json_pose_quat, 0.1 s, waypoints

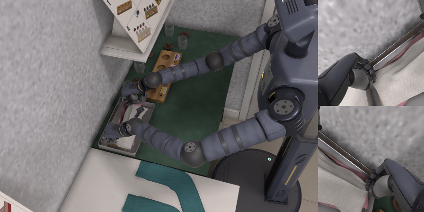R 722 -45 57, 15 0 -99, 99 -5 15, 0, tips 15 33 123, 21 46 124, 4 44 125, -13 47 122, -28 49 109. L 739 161 51, 15 -3 -99, -97 19 -15, 0, tips 18 -41 122, 21 -57 123, 4 -47 126, -12 -47 121, -27 -89 109. Base. Camera 320 950 1372, 15 -60 -79, -98 -18 -5
{"right": {"position": [0.722, -0.045, 0.057], "rotation": [0.054, 0.723, 0.687, 0.055], "gripper": 0.000, "thumb": [0.015, 0.033, 0.123], "index": [0.021, 0.046, 0.124], "middle": [0.004, 0.044, 0.125], "ring": [-0.013, 0.047, 0.122], "little": [-0.028, 0.049, 0.109]}, "left": {"position": [0.739, 0.161, 0.051], "rotation": [0.046, -0.634, 0.770, -0.059], "gripper": 0.000, "thumb": [0.018, -0.041, 0.122], "index": [0.021, -0.057, 0.123], "middle": [0.004, -0.047, 0.126], "ring": [-0.012, -0.047, 0.121], "little": [-0.027, -0.089, 0.109]}, "base": [0.000, 0.000, 0.000]}

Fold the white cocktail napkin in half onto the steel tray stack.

{"right": {"position": [0.731, -0.046, 0.045], "rotation": [0.055, 0.723, 0.687, 0.055], "thumb": [0.016, 0.041, 0.122], "index": [0.020, 0.041, 0.122], "middle": [0.004, 0.044, 0.124], "little": [-0.028, 0.050, 0.109]}, "left": {"position": [0.749, 0.160, 0.043], "rotation": [0.050, -0.634, 0.769, -0.064], "thumb": [0.016, -0.044, 0.121], "middle": [0.004, -0.044, 0.124], "ring": [-0.012, -0.049, 0.121], "little": [-0.027, -0.090, 0.109]}}
